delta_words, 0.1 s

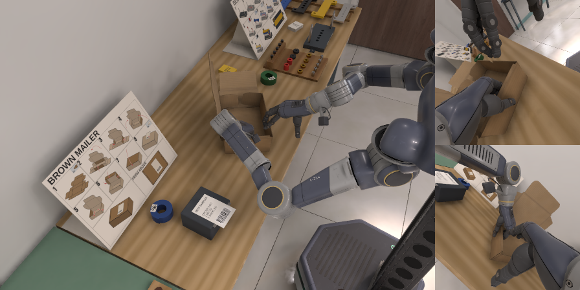R 204 922 909, -20 98 5, -95 -21 23, 96, tips 16 -12 123, 21 101 126, 4 106 125, -12 107 122, -28 101 104. L 79 1022 924, -1 100 1, -55 0 -84, 1, tips 26 -52 123, 22 -74 126, 6 -61 126, -12 -66 121, -27 -68 109. Base. Camera 1063, -1 74 67, 100 2 0

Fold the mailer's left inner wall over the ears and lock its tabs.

R right 0t500500500i500504498m500500500r500500500l499503498 L right 2 down 1 away 1 ccw 7 open 4t499502500i501496500m501497500r500497500l500496500 B500500500
